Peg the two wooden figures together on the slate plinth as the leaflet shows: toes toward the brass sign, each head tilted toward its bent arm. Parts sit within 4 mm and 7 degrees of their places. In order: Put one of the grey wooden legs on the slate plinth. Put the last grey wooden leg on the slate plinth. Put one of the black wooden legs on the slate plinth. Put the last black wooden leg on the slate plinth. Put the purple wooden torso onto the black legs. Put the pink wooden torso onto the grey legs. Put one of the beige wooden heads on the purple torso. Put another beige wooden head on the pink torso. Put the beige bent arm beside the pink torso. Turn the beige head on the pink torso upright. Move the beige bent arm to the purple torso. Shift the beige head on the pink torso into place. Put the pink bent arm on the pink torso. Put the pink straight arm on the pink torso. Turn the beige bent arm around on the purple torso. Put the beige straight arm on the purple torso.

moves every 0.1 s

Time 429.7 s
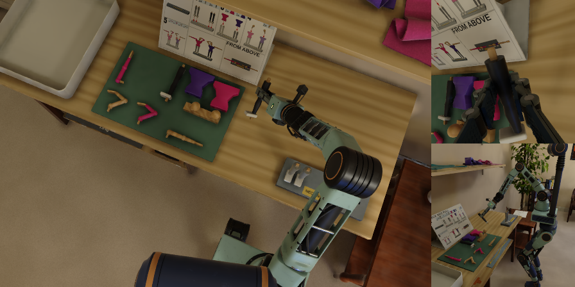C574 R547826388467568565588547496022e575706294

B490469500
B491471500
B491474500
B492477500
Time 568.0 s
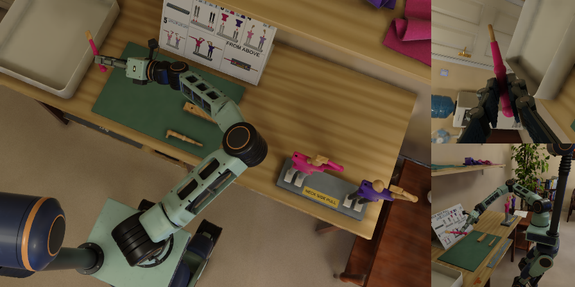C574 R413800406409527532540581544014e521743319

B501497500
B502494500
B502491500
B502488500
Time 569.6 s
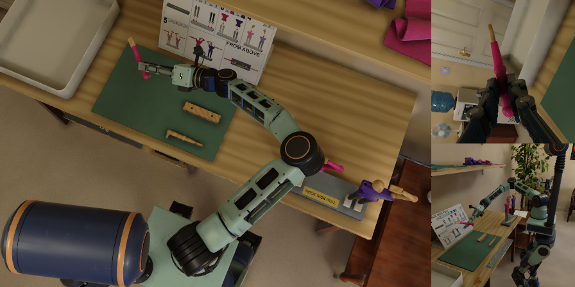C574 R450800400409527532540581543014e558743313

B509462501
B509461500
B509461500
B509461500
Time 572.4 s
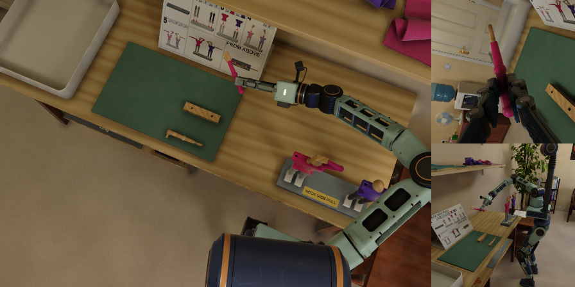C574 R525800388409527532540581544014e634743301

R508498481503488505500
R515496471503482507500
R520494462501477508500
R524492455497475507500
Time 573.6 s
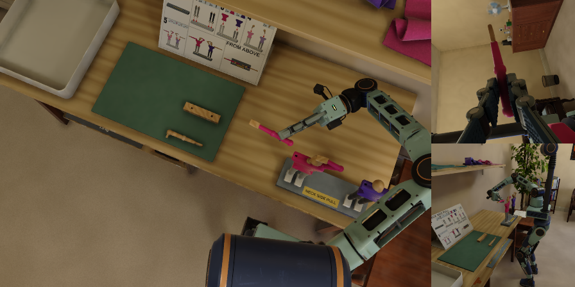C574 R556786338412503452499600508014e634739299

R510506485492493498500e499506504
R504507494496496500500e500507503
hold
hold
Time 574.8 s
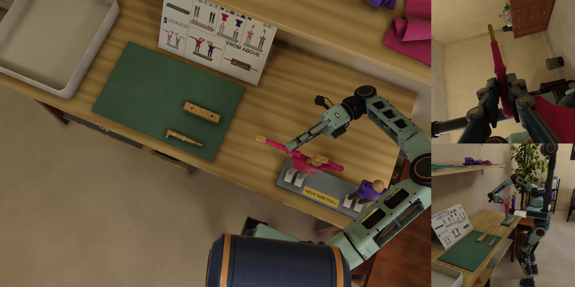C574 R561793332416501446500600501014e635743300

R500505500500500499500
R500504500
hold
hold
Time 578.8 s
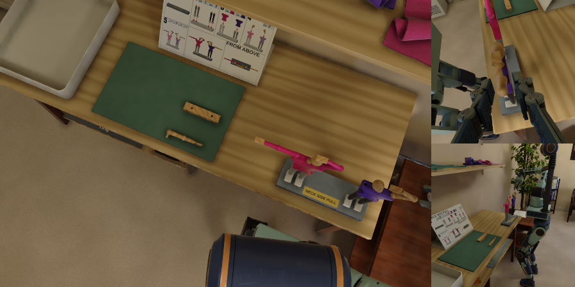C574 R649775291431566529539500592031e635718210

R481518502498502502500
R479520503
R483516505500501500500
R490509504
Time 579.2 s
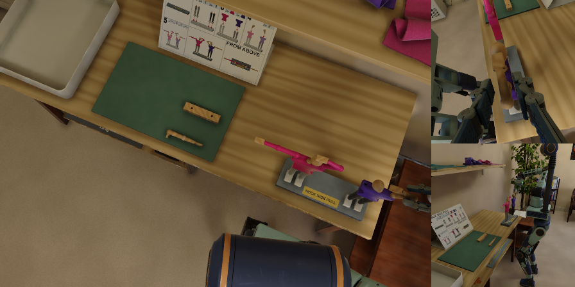C574 R640783293430565529540502592031e634718208

R496503501
hold
R500500500500500500470
hold
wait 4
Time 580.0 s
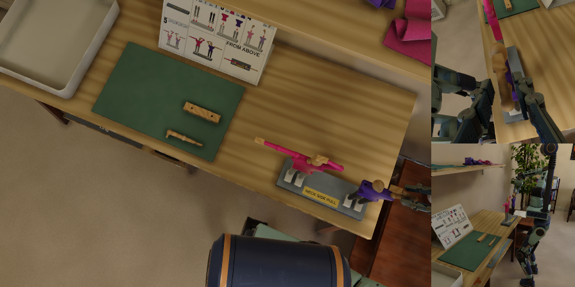C574 R640784293430565530540501591028e633718208

hold
hold
hold
hold
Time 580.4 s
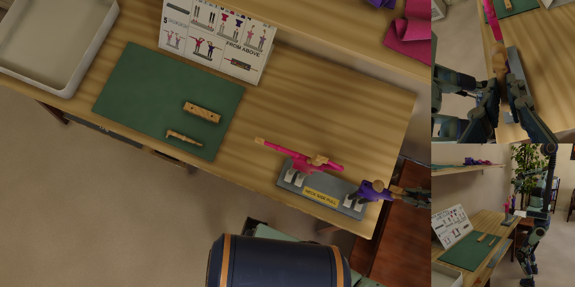C574 R640784293430565530540502591012e633718208

hold
R499499500500499498500
R498498500500498496500e497496499
R498498500
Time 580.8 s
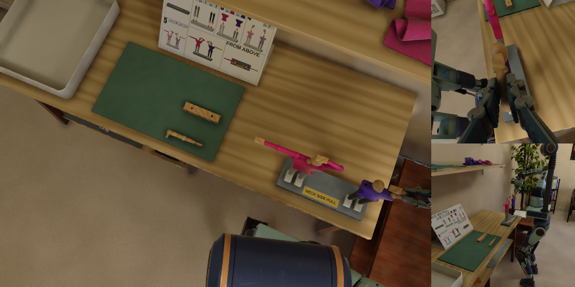C574 R640783293432567529539500592012e633717208

R499498500
R500496500500500500500
R500494500
R500493500
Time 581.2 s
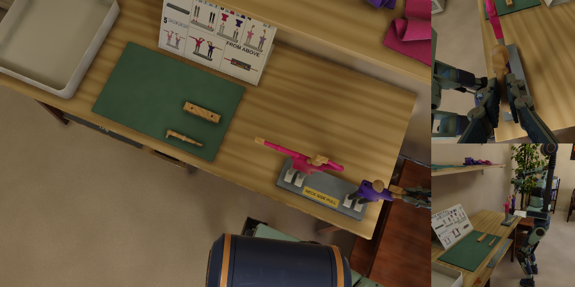C574 R639782293433568528539500592012e632716208

R501492500
R502490499
R502490499
R501494499
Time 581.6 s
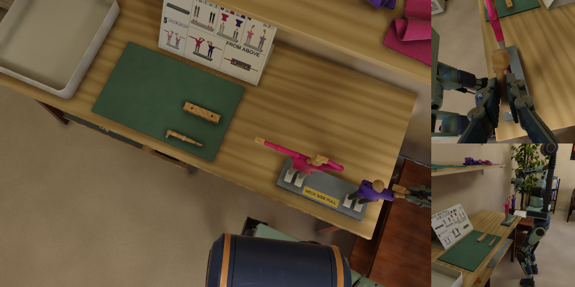C574 R640778293433568528539500592012e631714208

hold
hold
R500491506501503500500
R500483515502507501500e495495499
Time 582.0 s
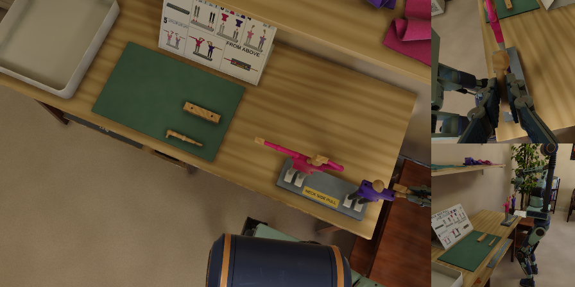C574 R640776293433568530540500592012e630713208

R498484531503515502500e494495497
R498491546505522504500
R498494552507527504500
R499495554508529504500
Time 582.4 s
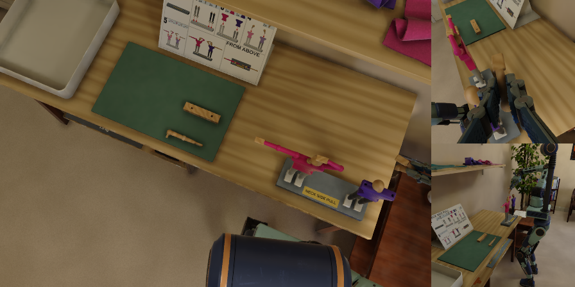C574 R639771312442563553565496576012e627710207

R497496554507529504500e488493493
R497498554507529505500
R494498552506529506500
R490500549505528506500
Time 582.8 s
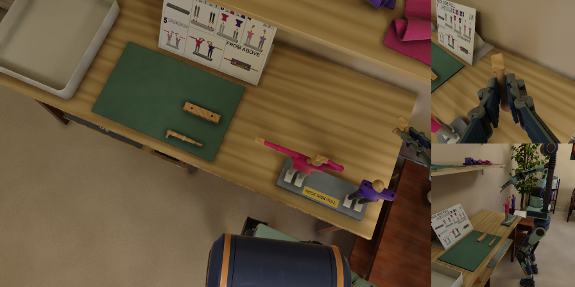C574 R638770335466553578591497542012e623706207

R485502546504527507500
R482505542503526509500
R478507539502524510500
R474508537501522511500
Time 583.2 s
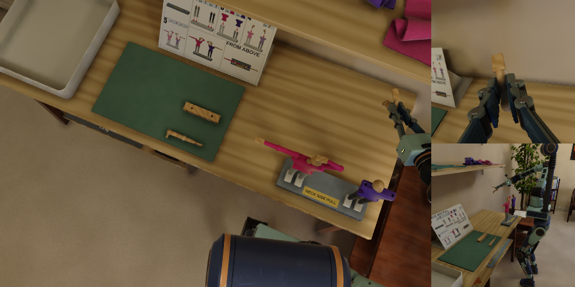C574 R630771355492546588600508505012e625705213

R469509533500521512500
R465512530500521513500e523507544
R461513526499521514500e519505554
R460512521498522515500e510500561
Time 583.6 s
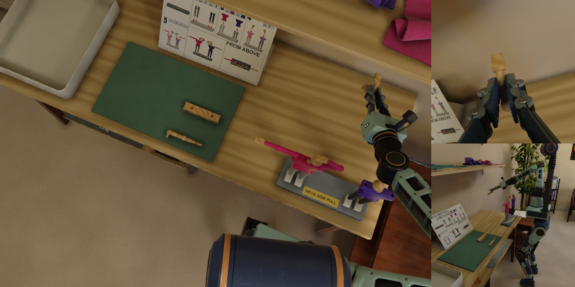C574 R616776369512546588593527474012e634707232

R463511510497524514500e494489562
R470508498496526511500e479478555
R480504484494527508500e468472543
R487501475493528506500e463471531
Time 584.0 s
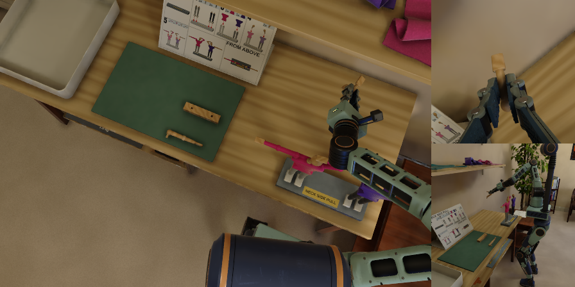C574 R603779369535554576570539440012e627700255

R493498466491528504500e462473521
R498497460490528503500
R503495455489527501500
R506494451488527500500
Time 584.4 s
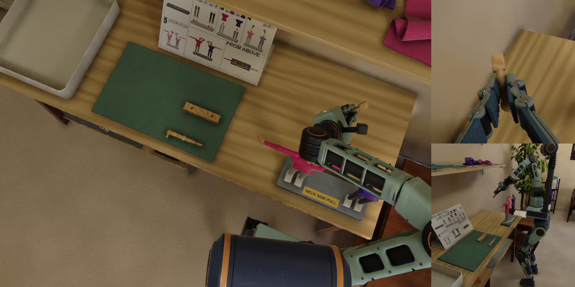C574 R601777352559564549537532413012e612689261

R508492448488527500500e477489501
R509492446487528499500e480491501
R510492445487528499500e481491501
R510492446487527499500e484492499
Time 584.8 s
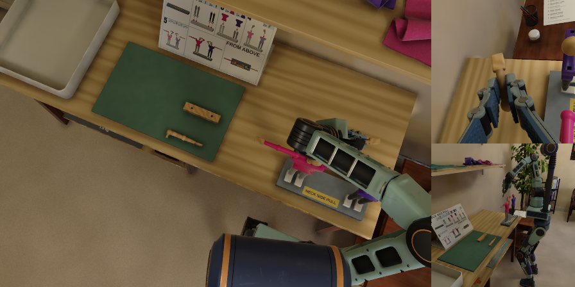C574 R605774329572569510499516401012e603685261

R510492445488527499500e477489494
R509495449489525499500e473488491
R506502464492518500500e481493497
R504509479495510500500e492498504
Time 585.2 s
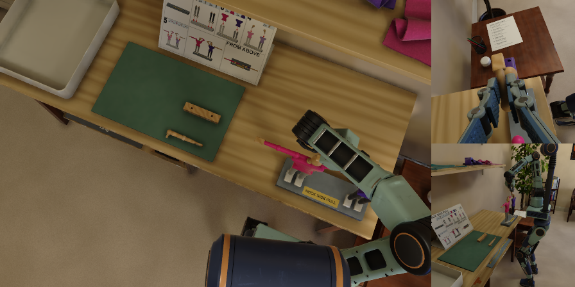C574 R608773308570567476465502406012e595681258

R503508490497505500500
hold
hold
hold
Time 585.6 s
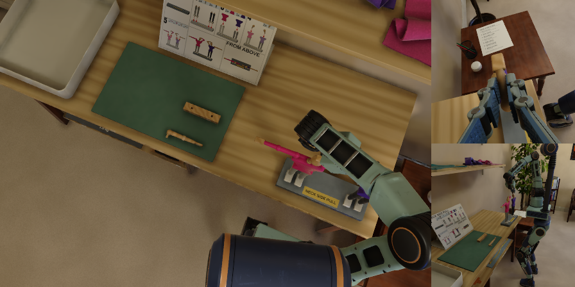C574 R609775305569567471461500408012e594681260

R503506506501500501500
R504511510502501501500
R503511507
R501509502
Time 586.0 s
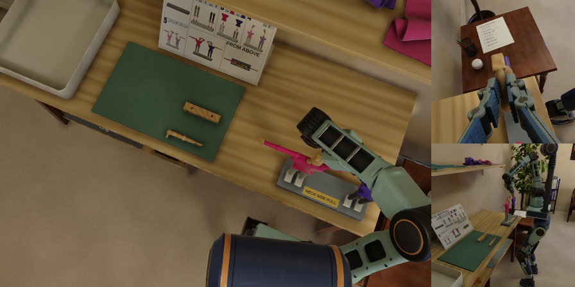C574 R610778308568568471460501408012e596682263

R500507500
R500505500
R500505500
R500505500
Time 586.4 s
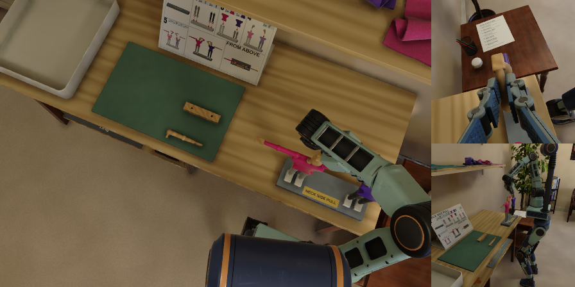C574 R610781308568568471460501408012e597683265

R500503500
hold
hold
R500500500
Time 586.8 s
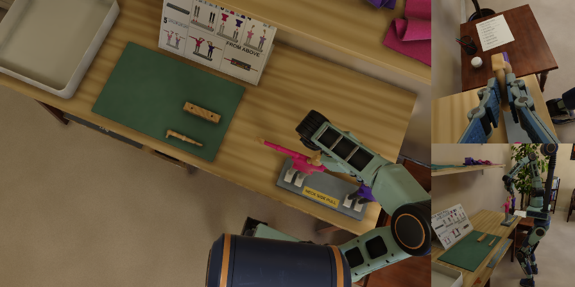C574 R610781308568568472460501408012e597683265

R500501500
R500505500
R500509500
hold
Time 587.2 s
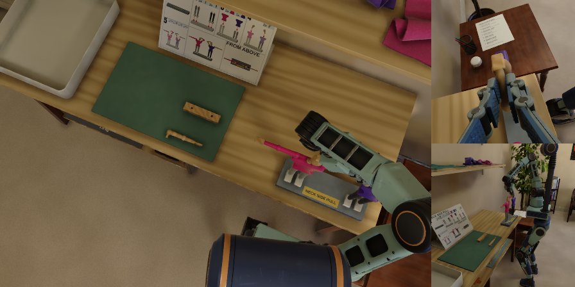C574 R610783308568568471460501408012e598684267

R500502500500500500518
hold
hold
hold
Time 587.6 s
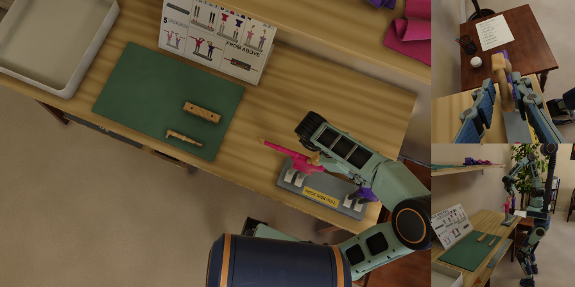C574 R610784308568567471460501408030e598684268

R498498501
R490490504
R481482508500499501500e479492495
R473479511500493503500e471488488
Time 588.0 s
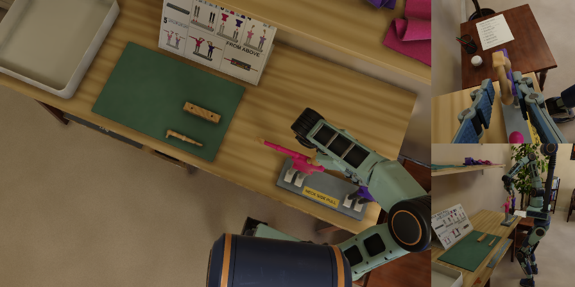C574 R606780310568568472461501408030e594683267

R468479513500485504500e475489482
R467482514500479506500e490493479
R467485514500476507500e514501483
R468487514500473508500e534509491
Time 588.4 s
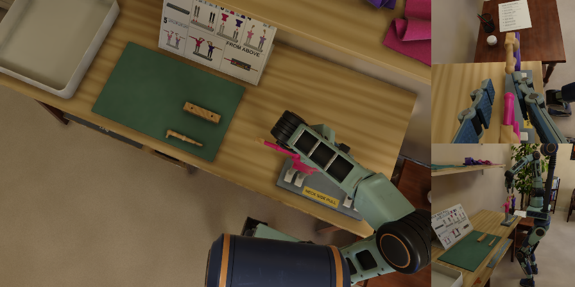C574 R591771316567573492489499401030e590680259

R469488514500472509500
R469488514500471509500
R469489514500471508500
R469492514501471508500
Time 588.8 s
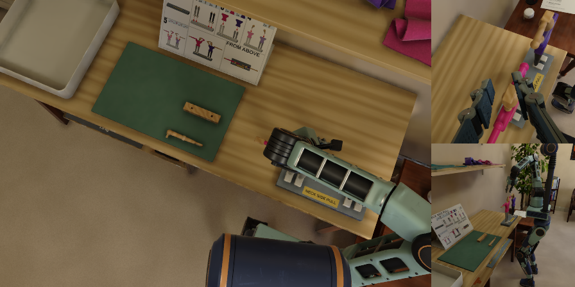C574 R577766322555581520533501406030e607687259

R468494514501471509500
R467496514501472509500
R466499515502472509500
R466503515502471509500
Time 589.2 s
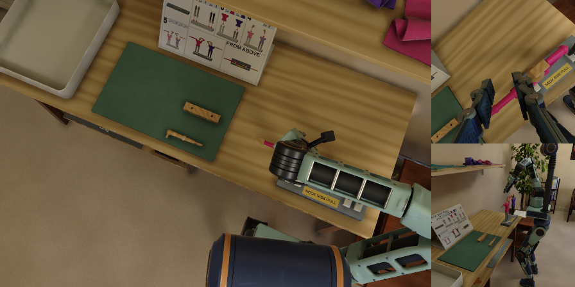C574 R562764329530586541570509429030e620696263

R467506514503471509500
R465510514504471510500
R465514514504471511500
R466519514504472511500
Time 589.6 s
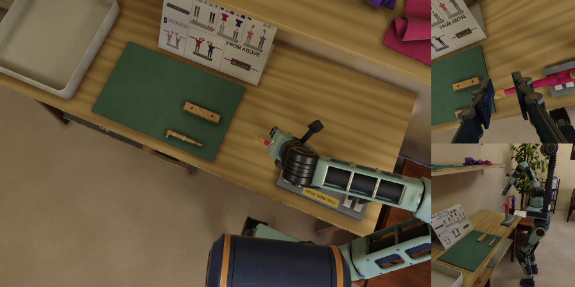C574 R547768335498586551591523466030e632709271

R467523514505472511500e526549524
R464528514505471509500e521551529
R462532515504471508500
R458536516504471505500
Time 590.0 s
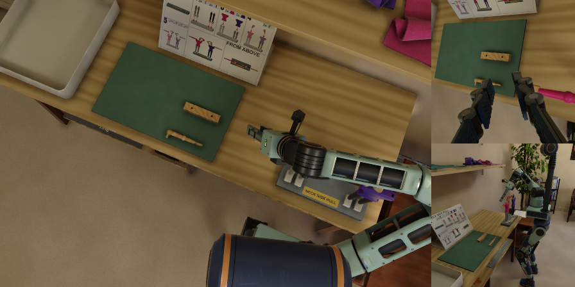C574 R531780341465580548593536509030e640729283

R456540515504471502500e492540542
R455542515503472498500e481535548
R456544515502474495500
R456545514502476492500
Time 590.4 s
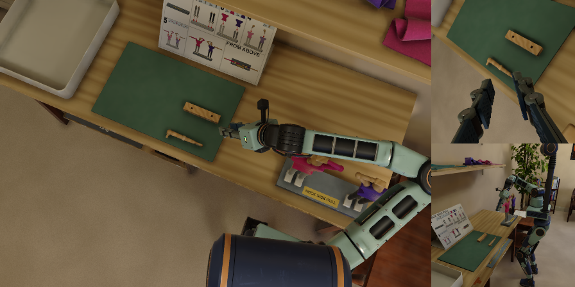C574 R512797348449580533582532548030e632743303

R456545514503478490500e454513547
R458544514503479488500e448512544
R459545513503479487500e442511540
R458546513503480486500e437511536
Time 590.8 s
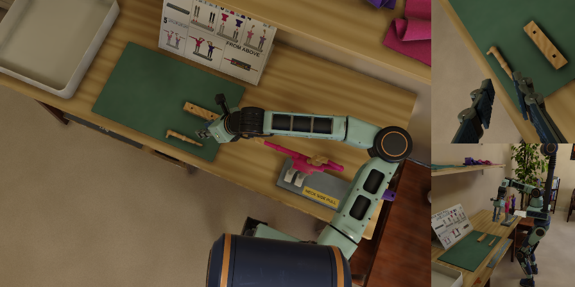C574 R492817354455587519565517574030e609749323

R459545514504481486500e434513530
R461545513504482487500e436515523
R464543512503484488500e440516516
R474537510503488492500e453516510
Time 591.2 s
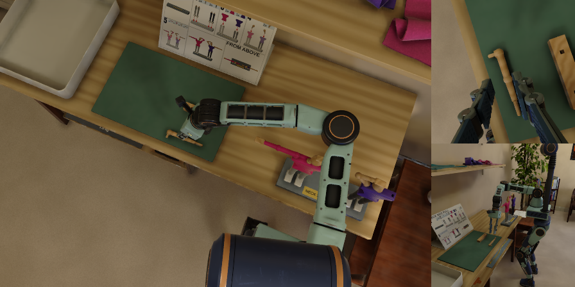C574 R475836360468594512543503590030e581756334

R485530507502494496500e473515505
R495518504
hold
hold
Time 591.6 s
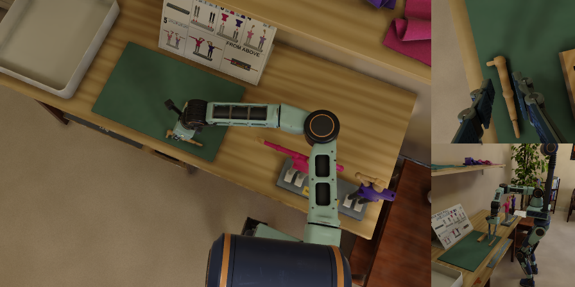C574 R470845362471595511538501592030e574761335

hold
R500512501500501499500
R499524501
R497527500500501500500
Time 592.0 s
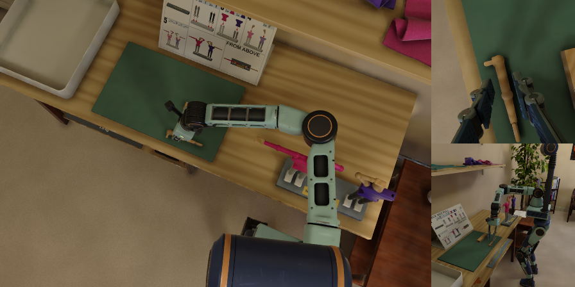C574 R470850362472595512539500592030e572763335

R497522501501501500470
R498513501
hold
hold
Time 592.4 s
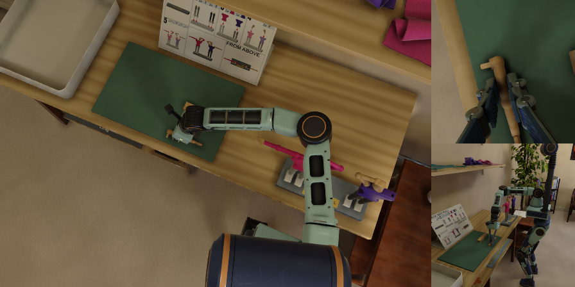C574 R469856362472595513540500592015e571766335

hold
hold
R500498500
R500487500
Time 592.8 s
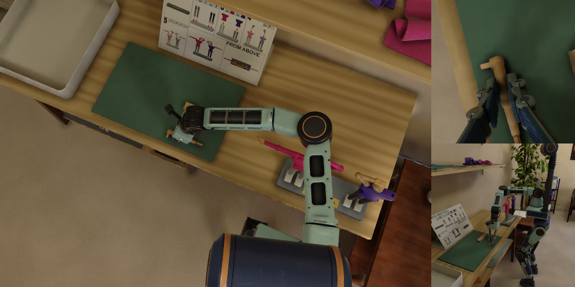C574 R469855362472595513540499592014e571765335

R502474501501500501500e509488499
R509463507506498504500e525483497
R518458513512495508500e539480494
R524452518517493511500e554476488
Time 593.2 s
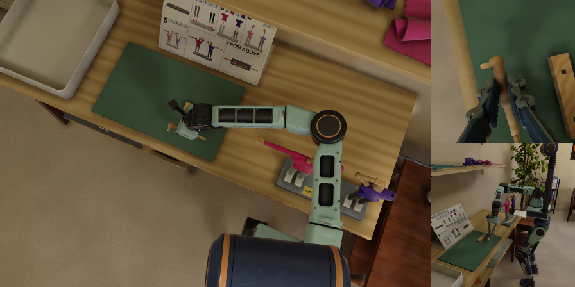C574 R473841365466592521537493593014e581758334

R528450521520491513500e562480482
R530450523522491514500e564490477
R531449523523491515500e564500472
R532451521523491514500e560505468
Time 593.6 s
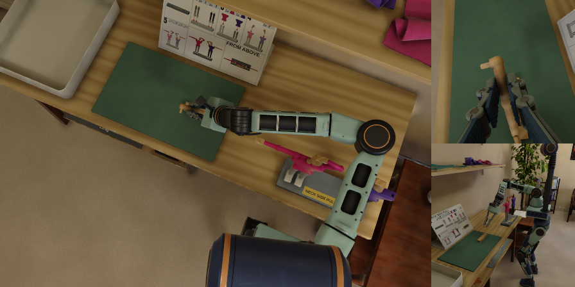C574 R487818374445572542528468591014e609752324

R534452520523491513500e557509464
R539454517523492510500e553506460
R545458513521493507500e547499457
R550462508519494504500e540488454
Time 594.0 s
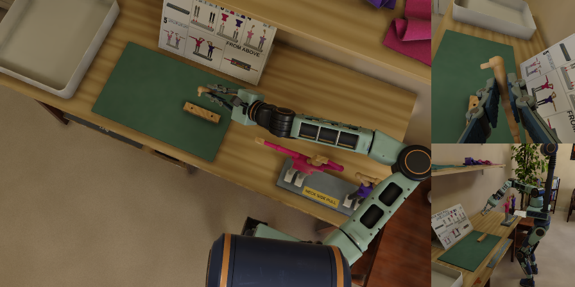C574 R504798381430546554524443579014e631753307

R553465505517495501500e534475451
R555469501516496498500e526464449
R556472498514498496500
R557477495512499494500
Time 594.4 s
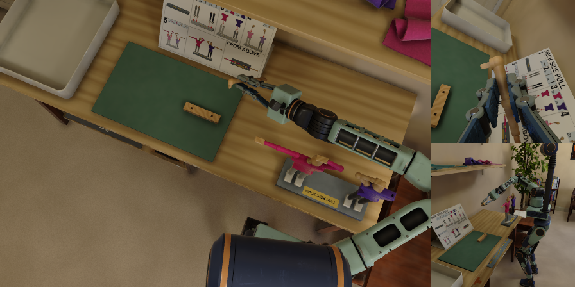C574 R528784380428534560517425564014e643739285

R559479493511500492500
R559481491510501491500
R559483489510502490500
R560486488509502489500
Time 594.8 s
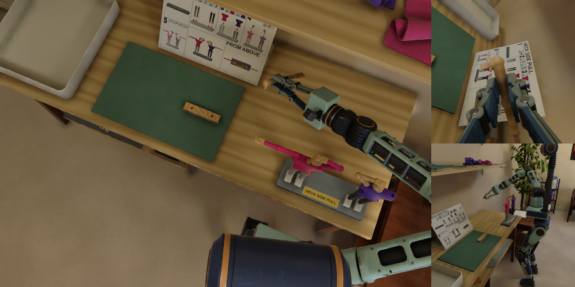C574 R554776376433534566507414551014e642719260

R560487488508503489500
R561488487508504488500
R561489485508504487500
R561490483508504487500
